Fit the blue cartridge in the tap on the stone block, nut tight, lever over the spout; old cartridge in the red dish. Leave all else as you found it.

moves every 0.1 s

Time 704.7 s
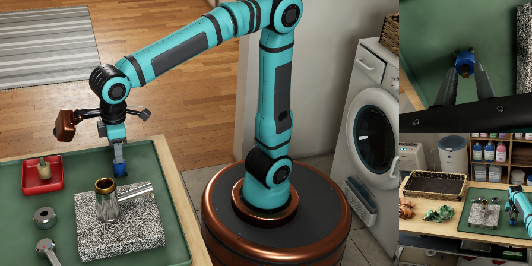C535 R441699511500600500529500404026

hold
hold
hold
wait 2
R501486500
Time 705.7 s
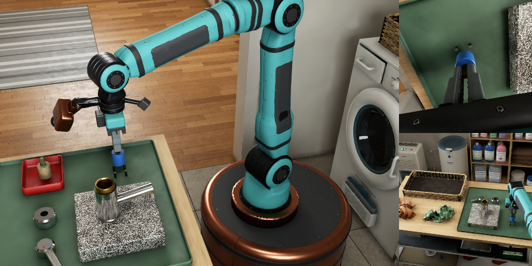C535 R441688510500600500529500404008

R501432481
R501437470
R501443459
R502455448
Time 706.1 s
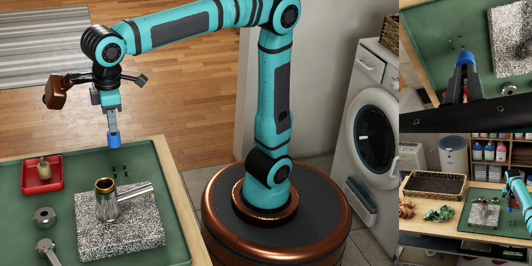C535 R441668503500600500529500404008

R503465439
R503478433
R503487430499501500500
R503495429
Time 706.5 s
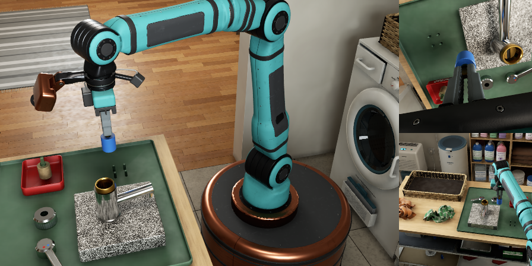C535 R442659483500600501529501404008

R503501431
R502507441
R502510455
R501508473
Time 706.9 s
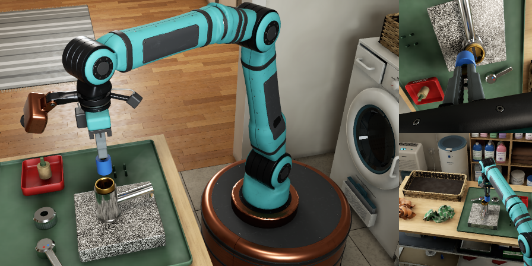C535 R443661463500600500528500404008

R501505487
hold
hold
hold
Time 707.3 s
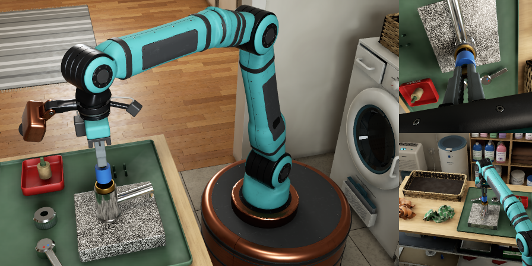C535 R443662459500600500528500404008

hold
hold
hold
R500498503
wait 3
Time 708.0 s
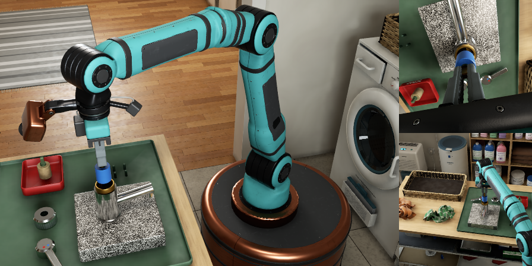C535 R443662460500600500528500404008

hold
R500502501
R501506501
R501510501
R501511501
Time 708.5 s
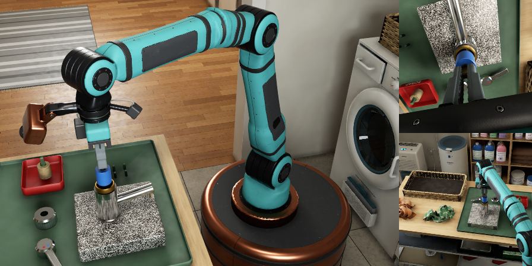C535 R443664460500600500528500404008

R500513501
R500514501
R500516502
R501518502
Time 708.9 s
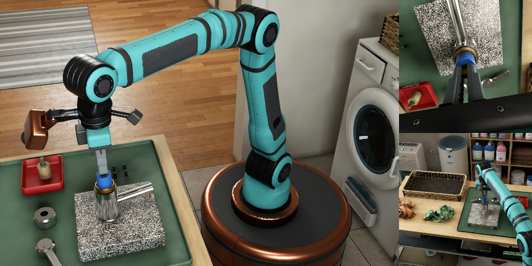C535 R443668460500600500528500404008

R500520501
R500520501
R500516501
hold
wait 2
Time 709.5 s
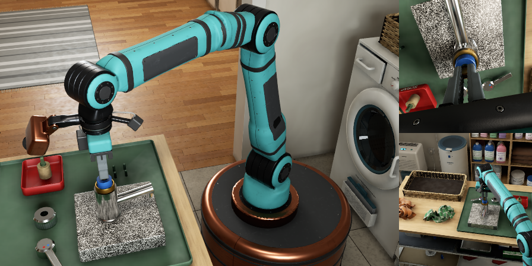C535 R443671460500600499528500404008

R501505501
R501500501501500500518
R501499501
R501495501
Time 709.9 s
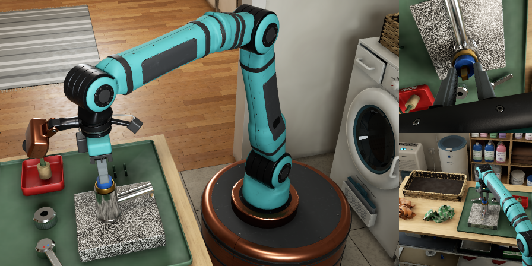C535 R443672460500600500528500404026

hold
R501494501
R500484501
R498473501500498500504
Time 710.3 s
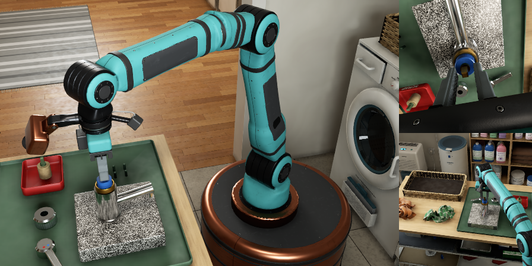C535 R443670460500600500528501404026

R487467503500492500500
R474469504500484500506
R461478505500479500500
R453487505500476500505
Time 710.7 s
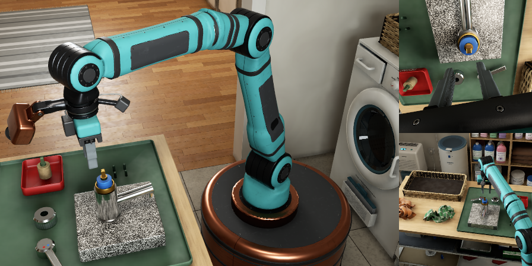C535 R435661460500600500543501410040

R449495506500475500500
R448501506500475500505
R449508506500475500500
R451515505499475500505
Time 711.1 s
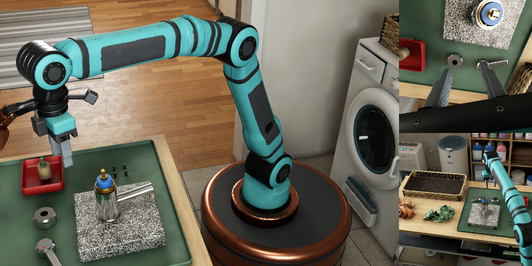C535 R419662461500600500566500425050

R456525505500475500500
R462532505500475500505
R469539504500475500500
R475544503500475500505
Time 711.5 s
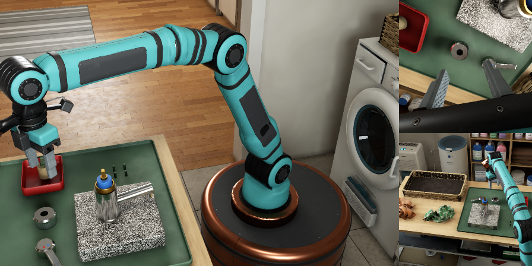C535 R407672462500600500584500446060

R481548503499475500500
R487550502500476500505
R492550502500476500500
R496550501500476501503
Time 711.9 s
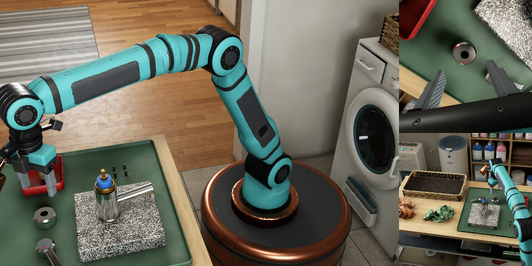C535 R402688462500600501595500470068

R498545501499478500500
R500538501499481500500
R500525501
hold
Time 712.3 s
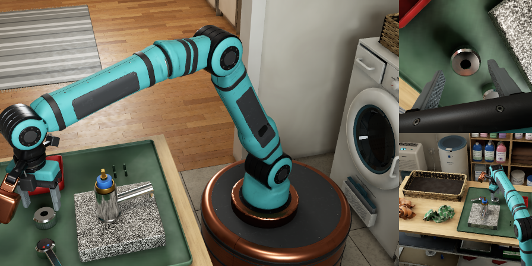C535 R402700462500600500599500489068

R501504501500498500500
R501500501
hold
hold
R500507500
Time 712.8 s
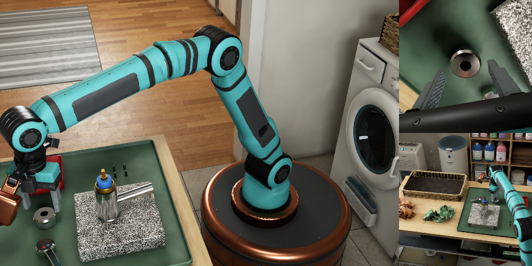C535 R402701462500600500599500490068

R500516500
R500523500
R501524500
R501521500
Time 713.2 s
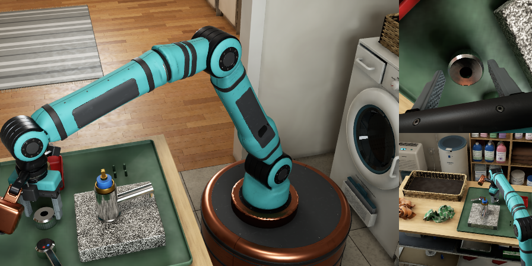C535 R402707462500600500599500490068

R501517500
R501511501
hold
hold
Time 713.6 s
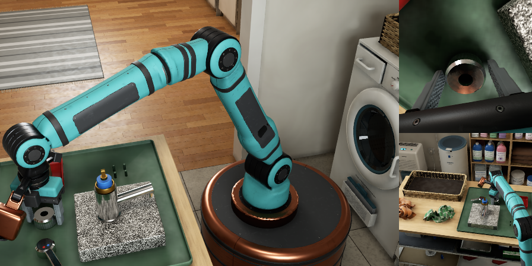C535 R402711462500600500599500490068

R500499501500500501460
R500499501500500501460
R500499500500500500460
R501499500500500500490
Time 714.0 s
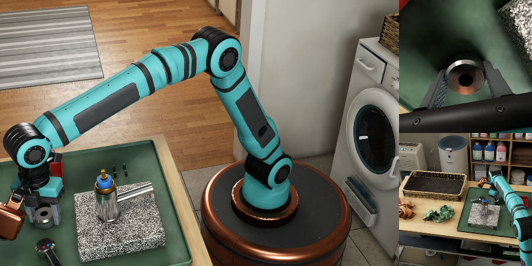C535 R402711462500600500599500490054

R501499500500500500490
R501499501500500500490
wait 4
R501484501500495500500
R501469501500489500500
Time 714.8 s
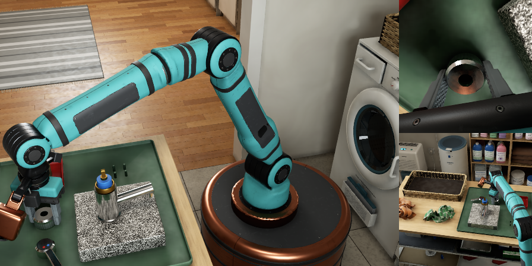C535 R402711462500600500600500491054

R501452500500483500500
R501443500500478500500
R502440500500476500500
R504438501500474500500
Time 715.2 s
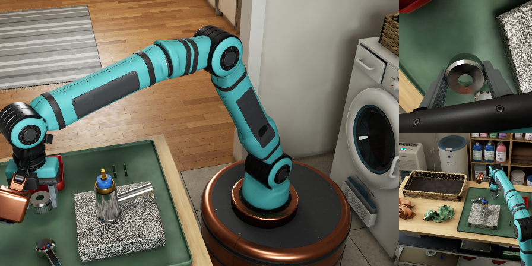C535 R402695462500600500599500512054

R508438501500474500500
R513439500500474500500
R521442499500474500500
R528445499500474500500
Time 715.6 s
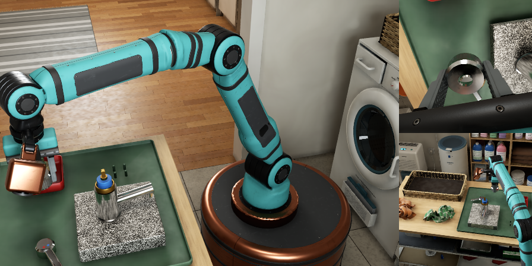C535 R405677462500600500592500539054

R537452498500474500500
R545460498500474500500
R552472497500474499500
R558481496500474499500
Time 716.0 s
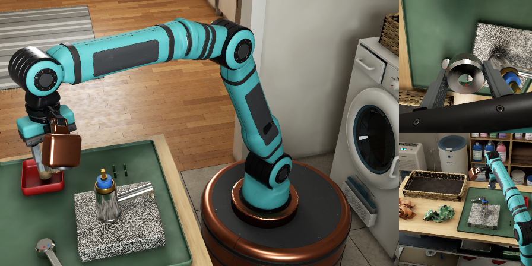C535 R418664461499600500577501564054

R560491496500474499500
R560498496500475500500
R553505497500477500500
R543510498500481500500
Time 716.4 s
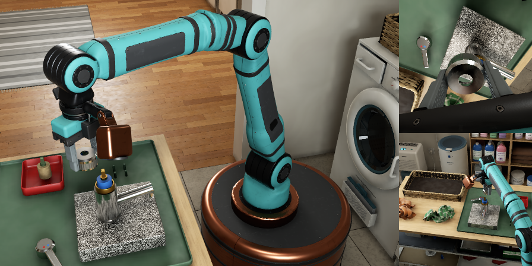C535 R436662460499600500557500582054

R527509499500487499500
R514505501
hold
hold
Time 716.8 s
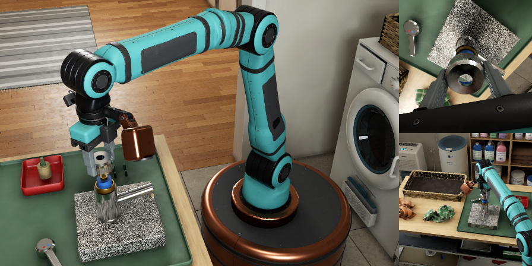C535 R443665460500600500547500588054

hold
R501507501
R501516501
R501524501
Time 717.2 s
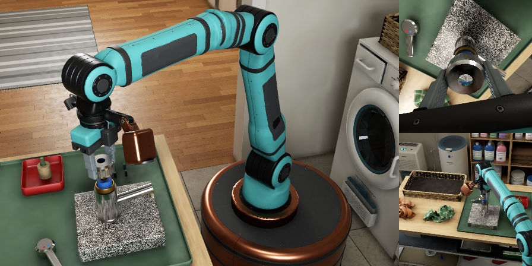C535 R443668460500600500547500588054

R501526501
R501524501
R500519501
R500515501
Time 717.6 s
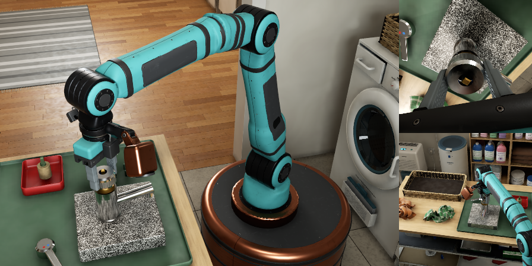C535 R443676459500600500547500588054

R500511502
R501507502
hold
hold
hold
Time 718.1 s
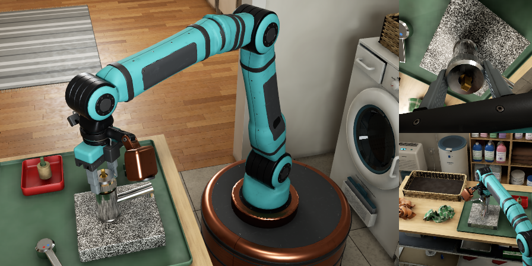C535 R443678460500600500547500588054

R500500501499521500500
R500500501499543500500
R500501501499562501500
R500501501500570501500
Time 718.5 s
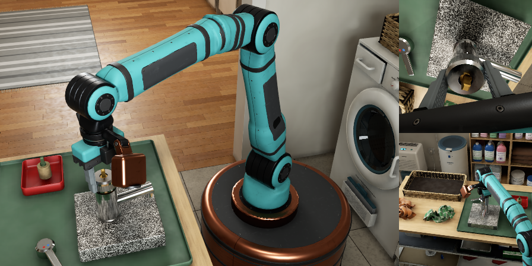C535 R443678460500600500574500568054

R500501501500572501500
R500501501500573501500
R500501501500573501500
R500501501500574501500
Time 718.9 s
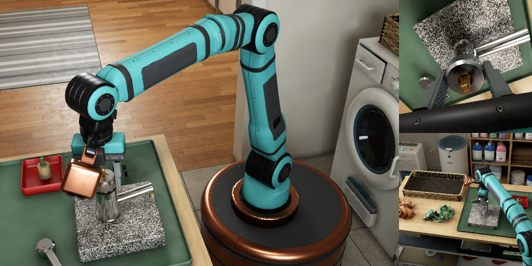C535 R443678460500600500600500496054

R500501501500574501500
R500501501500574501500
R500501501501573501500
R500501501501573501500
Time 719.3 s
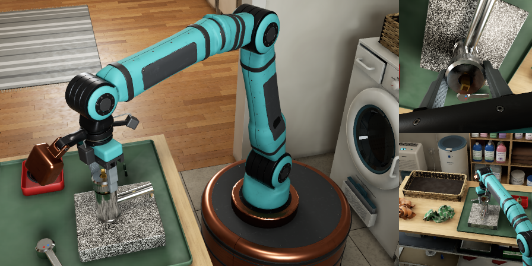C535 R443678460500600500567500426054

R500501501501573501500
R500501501501574500500
R500501501501574500500
R500501501501574500500
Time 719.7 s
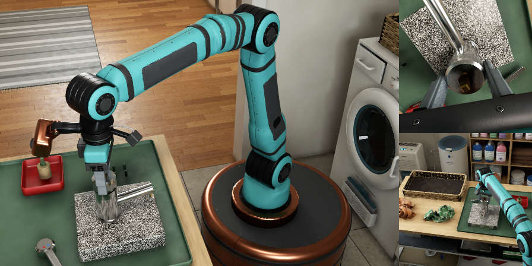C535 R443678460500600499494500400054

R500501501501573500500
R500501501501573500500
R500501501501573500500
R500500501501574499500
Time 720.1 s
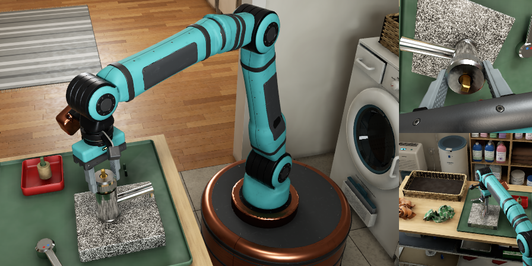C535 R443678460500600500425500434054

R500500501501574499500
R500500501500570499500
R500500501500551499500
R500500501500530499500
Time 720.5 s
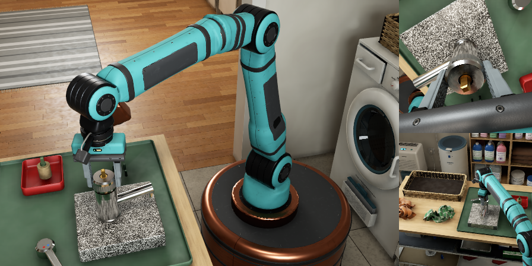C535 R443678460500600500400500502054

hold
hold
hold
hold
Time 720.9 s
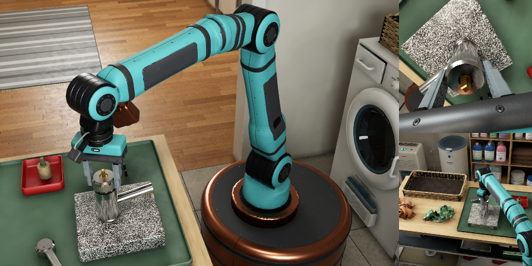C535 R443678460500600500401500513054

R500499501500500500500
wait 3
R500499501500477499511
R500500501500454499500
R500500502500435499500
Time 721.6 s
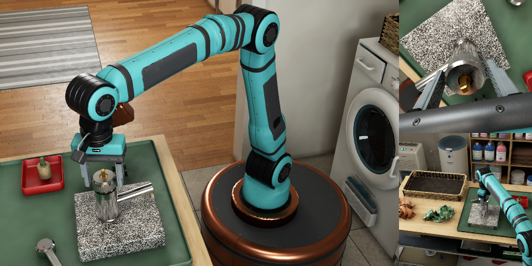C535 R443678460500600500400500495065

R501499502500427500500
R501498502500425500500
R501498501500424500500
R501498501500423500500
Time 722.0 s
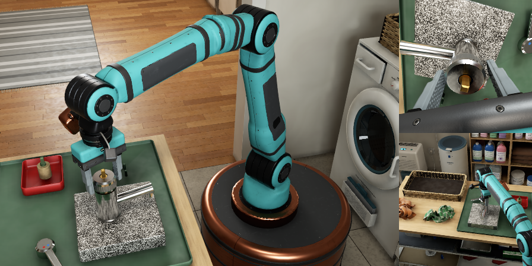C535 R443678460501600501434501425065

R501499501499423500500
R500499501499423500500
R500499501499424500500
R500498501499424500500
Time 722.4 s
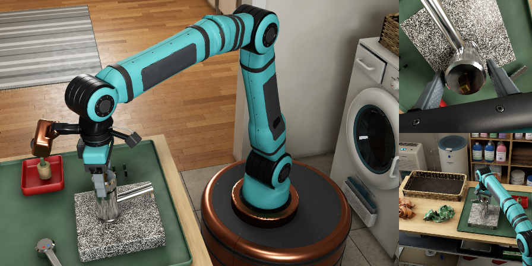C535 R443679460500600501512501401065

R501498501499423500500
R501498501499423500500
R501498501499423500500
R500498501499424500500
